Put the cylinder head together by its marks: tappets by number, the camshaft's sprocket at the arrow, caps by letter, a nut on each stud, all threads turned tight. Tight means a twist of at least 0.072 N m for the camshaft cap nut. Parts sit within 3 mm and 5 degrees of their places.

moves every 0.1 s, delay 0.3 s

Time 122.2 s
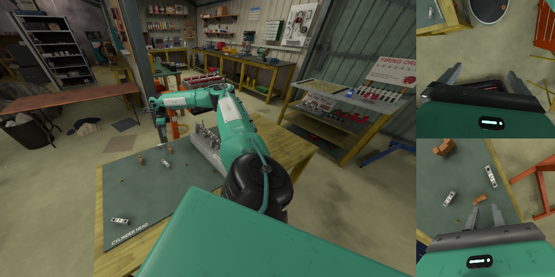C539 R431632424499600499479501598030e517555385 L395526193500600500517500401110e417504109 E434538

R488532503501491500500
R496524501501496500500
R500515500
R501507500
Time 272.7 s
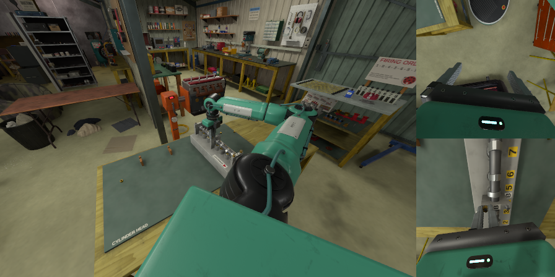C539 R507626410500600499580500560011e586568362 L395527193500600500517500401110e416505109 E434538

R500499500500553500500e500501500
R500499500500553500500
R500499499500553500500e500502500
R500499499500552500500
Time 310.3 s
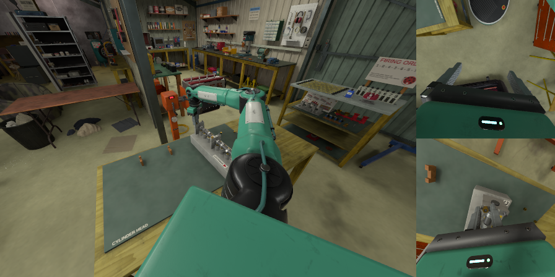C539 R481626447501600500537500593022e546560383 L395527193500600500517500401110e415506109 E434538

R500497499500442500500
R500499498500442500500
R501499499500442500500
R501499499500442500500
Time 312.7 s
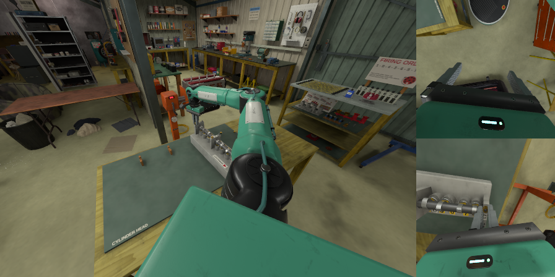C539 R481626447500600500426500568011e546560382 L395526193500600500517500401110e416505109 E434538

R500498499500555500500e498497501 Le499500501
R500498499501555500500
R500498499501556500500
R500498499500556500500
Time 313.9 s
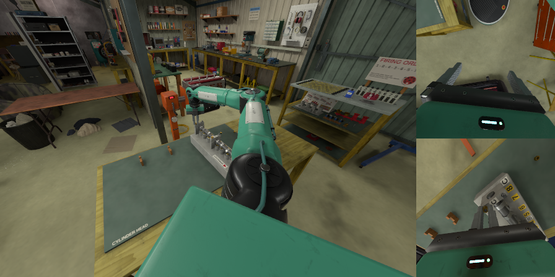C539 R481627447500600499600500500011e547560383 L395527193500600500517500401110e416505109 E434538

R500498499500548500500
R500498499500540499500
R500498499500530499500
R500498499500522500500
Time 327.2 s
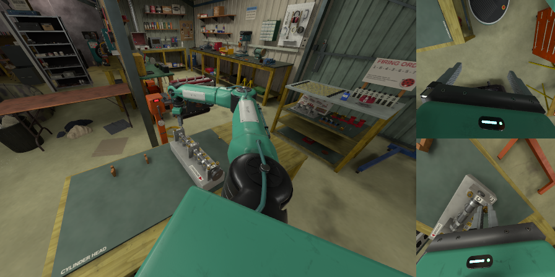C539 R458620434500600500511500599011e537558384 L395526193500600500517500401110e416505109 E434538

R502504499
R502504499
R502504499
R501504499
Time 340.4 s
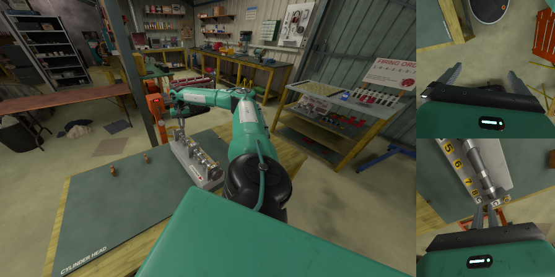C539 R459625434500600500403500476011e538560384 L395526193500600500517500401110e416506109 E434538

R500499498500558500500
R500499498500557500500e498497500 Le499501501
R500499498500557501500
R500499498500558501500
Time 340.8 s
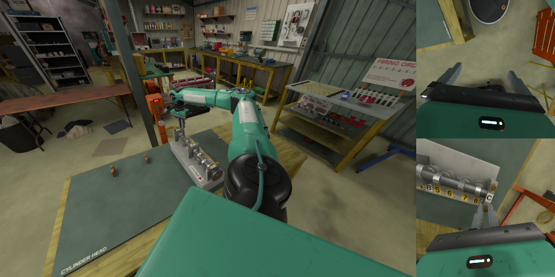C539 R459625434500600500417500555011e537560384 L395526193500600500517500401110e415505109 E434538

R500499498500557500500
R500499499500558500500
R500499499500558500500
R500499499500558500500e497497500 Le499501501
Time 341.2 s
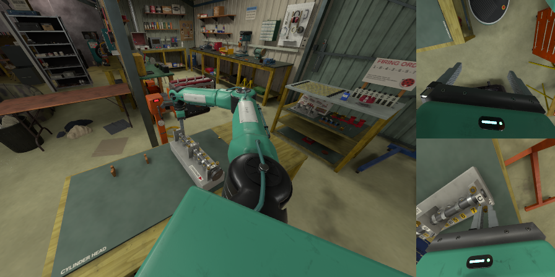C539 R459625434500600500474500597011e538559384 L395526193500600500517500401110e415505109 E434538

R500499499500558500500
R500499499500556500500
R500499499500542501500
R500499499500528501500
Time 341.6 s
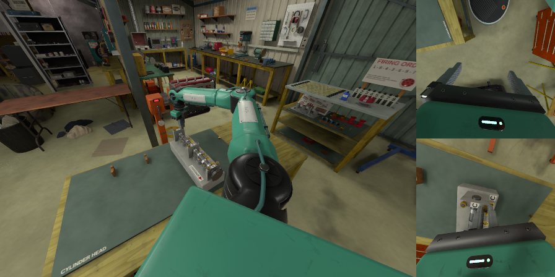C539 R459625434500600500563500578011e537559385 L395526193500600500517500401110e415505109 E434538

R500499499500521500500
R500499499500519500500
R500499499500519500500
R500499499500521500500
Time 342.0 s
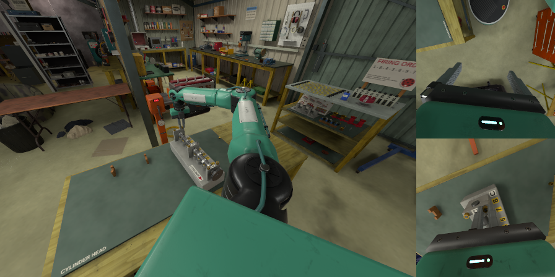C539 R459625434500600500594500534011e537559384 L395526193500600500517500401110e415505109 E434538

R500499499500534500500
R500499499500548500500e498497500 Le499501501
R500499499500556500500 Le502498501
R500499499500558500500
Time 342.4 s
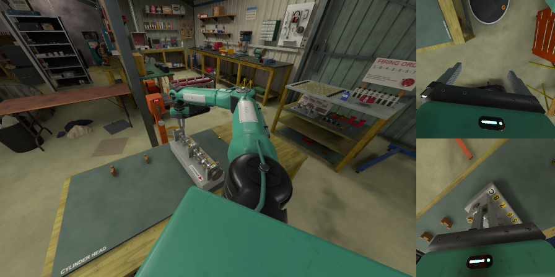C539 R459625434500600500600500503011e537559384 L395526193500600500517500401110e415505109 E434538

R501498499500558500500
R501498499500556500500
R501498499500551500500
R501498499500542500500
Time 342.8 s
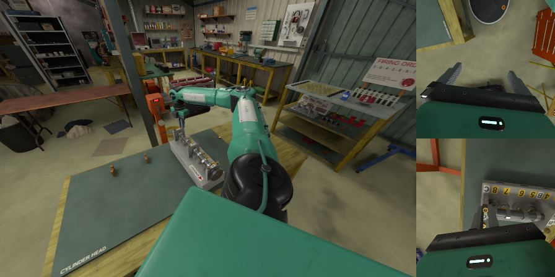C539 R459625434500600499579500438011e537558384 L395525193500600500517500401110e416505109 E434538

R501498499500530500500
R501498499500518500511
R501498499500506500500
R501499498500494500500
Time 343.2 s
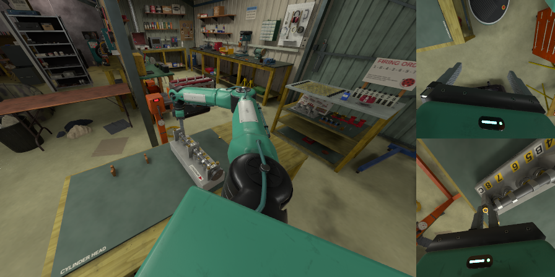C539 R459625434500600500518500402011e538559384 L395525193500600500517500401110e416505109 E434538

R500499498500474500500e497498500
R500499499500454500500
R500498499500444500500
R501499498501443500500
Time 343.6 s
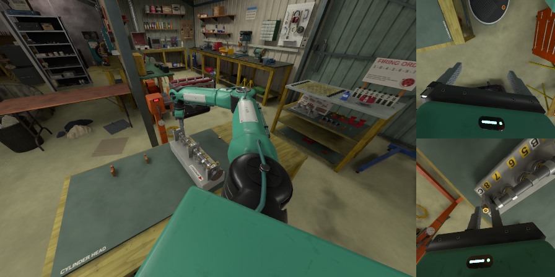C539 R459625434500600500511500401022e538559384 L395525193500600500517500401110e416505109 E434538

R501498498501442501500
R501498499500443501500e497498500
R501499499500443500500
R500499499501442500500
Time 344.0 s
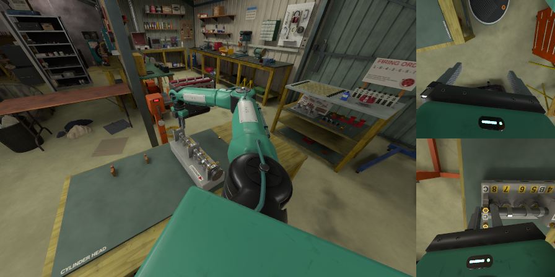C539 R459625434500600500578500438022e537559384 L395526193500600500517500401110e416505109 E434538

R500499498501442500500
R500498499500442500500
R501498499500442500500
R501498499500443500500e498498500 Le499501501
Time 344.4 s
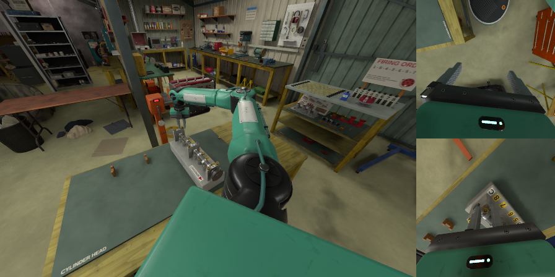C539 R459625434500600500599500516022e537559384 L395526193500600500517500401110e416505109 E434538

R501499498500443500500
R500498498500442501500
R501499498500442501500
R501498499501443500500
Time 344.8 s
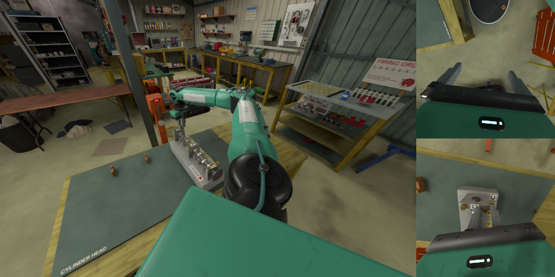C539 R459625434500600499555500583022e537559384 L395526193500600500517500401110e416505109 E434538

R501499499501442500500
R500499499500442500500e497497500 Le499501501
R500499499500443500500
R500497499500443500500
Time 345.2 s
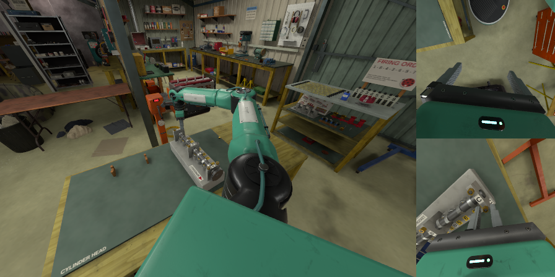C539 R459625434500600500486500599022e538560384 L395526193500600500517500401110e416505109 E434538

R501498498500442500500
R501499498500442500500
R501499499500442500500
R501498499500445500500
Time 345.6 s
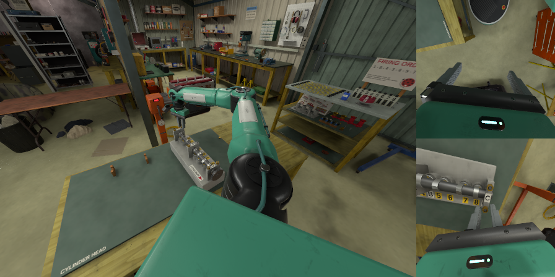C539 R459624434500600500412500547022e537559384 L395525193500600500517500401110e416505109 E434538

R500498499500455500500e498497500 Le499500501
R500499498500468500478
R500499499500483500500
R501500499500493500500
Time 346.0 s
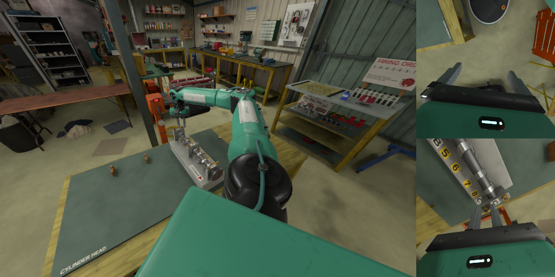C539 R459624434500600499405500469022e537560384 L395525193500600500517500401110e416505109 E434538

hold
hold
hold
hold
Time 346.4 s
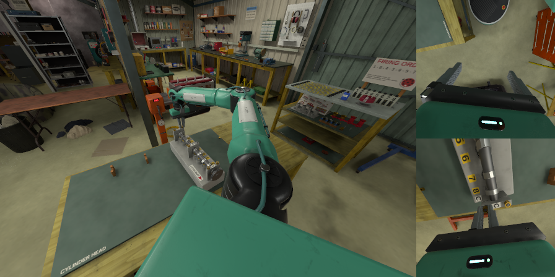C539 R459624434500600499414500449012e537559385 L395525193500600500517500401110e416505109 E434538

R500500499500516501500
R500500499500533500500
R500500499500546500500
R500500499500553500500
R500500499500558500500
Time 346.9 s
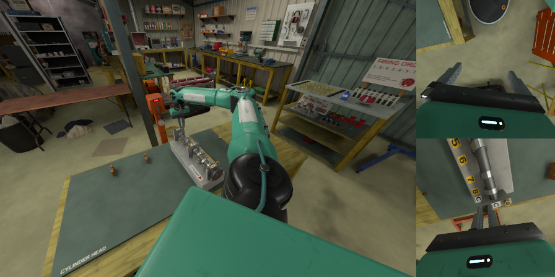C539 R459624434500600499408500462011e537559385 L395525193500600500517500401110e416505109 E434538

R500499499500559500500e499498500
R500499499500559500500
R500499499500559500500
R500499499500559500500
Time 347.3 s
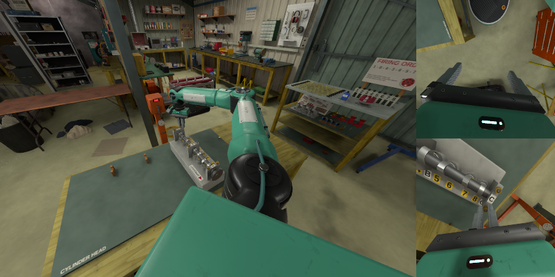C539 R459625434500600499406500535011e537559385 L395525193500600500517500401110e416505109 E434538

R500499499500558500500
R500499499500558500500e499498500 Le499501501
R500499499500558500500
R500499499500557500500
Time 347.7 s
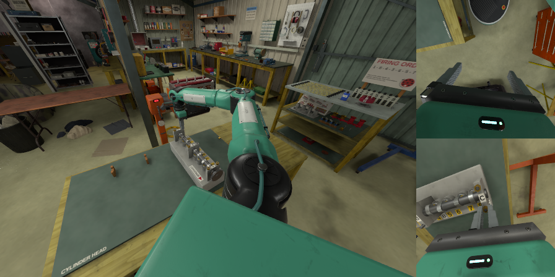C539 R459625434500600499464501593011e537560385 L395526193500600500517500401110e415505109 E434538

R500499499500557500500
R500499499500558500500
R500499499500558500500e497497500 Le499501501
R500499499500558500500
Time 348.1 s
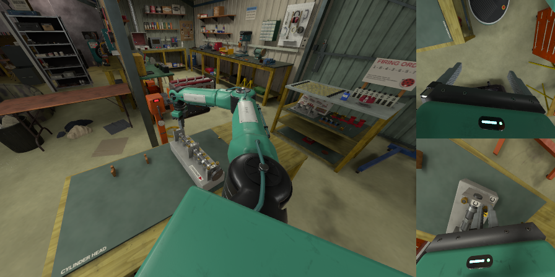C539 R459625434500600499544501590011e537559385 L395526193500600500517500401110e415505109 E434538

R500499499500558499500
R500499499500557499500
R500499499500558500500
R500499499500559500500
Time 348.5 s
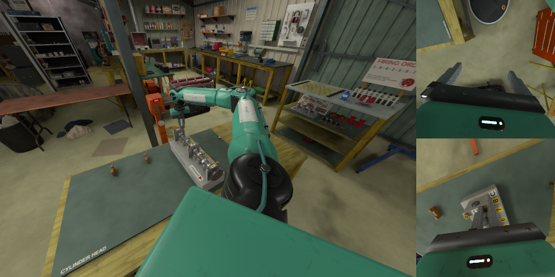C539 R459625434499600500593501537011e537559385 L395526193500600500517500401110e415505109 E434538

R500499499500558500500
R500499499500558500500e498497500 Le499501501
R500499499500556500500
R500499499500551500500
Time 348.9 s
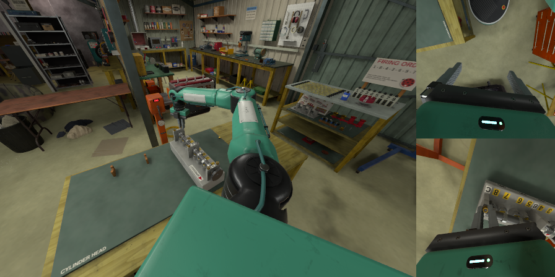C539 R459625434500600500585500447011e537559384 L395526193500600500517500401110e415505109 E434538

R501499499500542500500
R501499499500530500500
R501499499500518500511
R500499499500506500500
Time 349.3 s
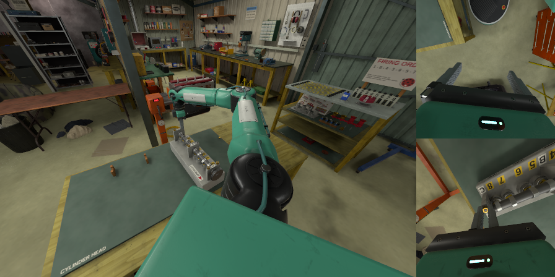C539 R459625434500600500525500403011e537558384 L395525193500600500517500401110e415505109 E434538

R500499499500494500500
R500498498500473500500
R501498498500454500500
R501498498500444500500e498497499
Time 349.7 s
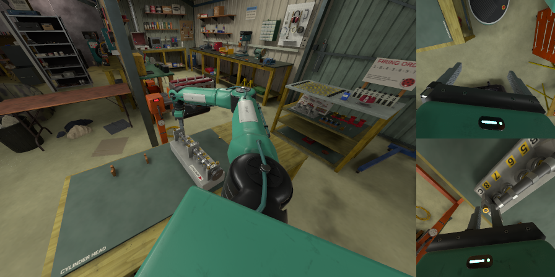C539 R459625434500600500504500400022e537559384 L395525193500600500517500401110e415505109 E434538

R501499499500443500500
R500498499500442500500
R501499499500442500500
R501499499501442501500
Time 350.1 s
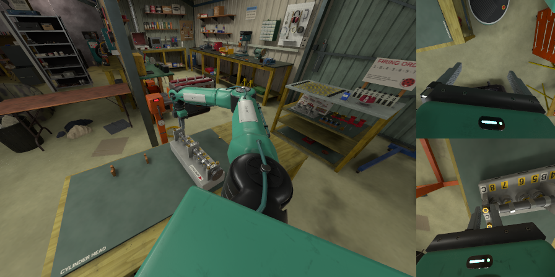C539 R459625434500600499563500423022e537558384 L395525193500600500517500401110e415505109 E434538

R501498499501443501500
R501498498500442500500
R500499498500442500500e496499500
R500499499500442500500
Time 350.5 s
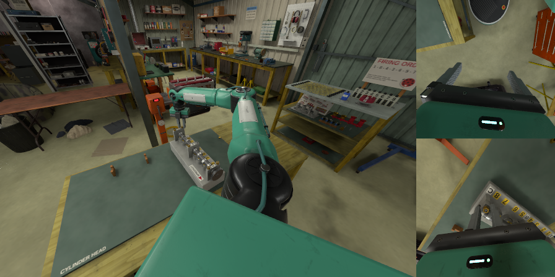C539 R459625434500600500599500484022e537559384 L395525193500600500517500401110e416505109 E434538

R500498499501443500500
R501499498501443500500
R501498498500442500500e499499499
R501498499500442500500
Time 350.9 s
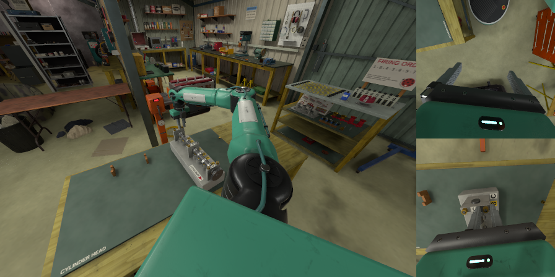C539 R459625434500600499578500563022e537559384 L395525193500600500517500401110e415505109 E434538

R500498499500441501500
R501499499500443500500
R501499499500443500500e497497499
R500499499500442500500
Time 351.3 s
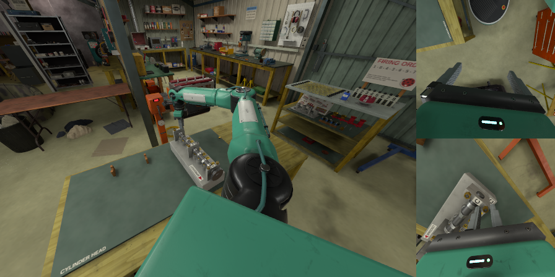C539 R459625434500600500496500600022e537559384 L395525193500600500517500401110e415505109 E434538

R500498498500442500500
R501498498500442500500
R501498499500442501500
R501499499500443500500
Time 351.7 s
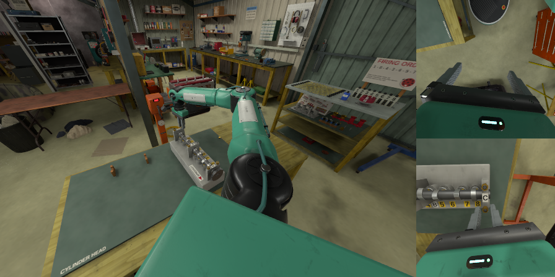C539 R459625434500600500431500572022e537558384 L395525193500600500517500401110e415505109 E434538

R501499499501444500500
R500499498501454500500
R501498498500467500478
R500499499500483500500
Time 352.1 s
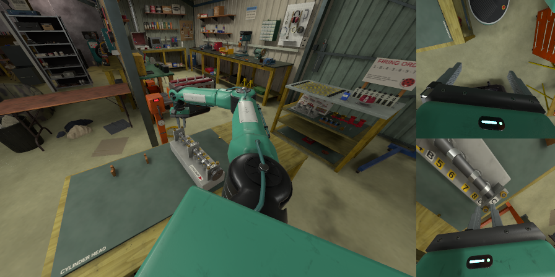C539 R459625434500600499401500488022e537559384 L395525193500600500517500401110e415505109 E434538

R500499499500494500500
R500500499
R500500499500500500500
hold
